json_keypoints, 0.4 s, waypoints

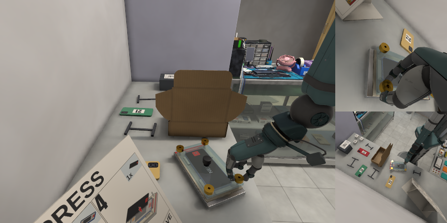R 387 241 52, 0 0 -100, 83 56 0, 9, tips 12 30 124, 18 64 125, 7 44 71. Base. Camera 291 636 452, 59 -64 -49, -73 -68 1
{"arm": {"points": [387.3, 241.1, 171.9, 375.2, 232.8, 51.9, 399.0, 249.1, 51.9], "thumb": [11.9, 30.0, 124.4], "index": [17.8, 63.8, 125.2], "middle": [6.5, 44.0, 70.5]}, "base": [0.0, 0.0, 0.000]}

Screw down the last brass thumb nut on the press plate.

{"arm": {"points": [387.4, 240.5, 172.5, 372.6, 230.5, 52.6, 401.6, 250.2, 52.5], "thumb": [16.8, 25.8, 124.0], "index": [14.8, 69.1, 125.1], "middle": [6.5, 43.9, 70.6]}, "base": [-0.1, 0.0, 0.000]}
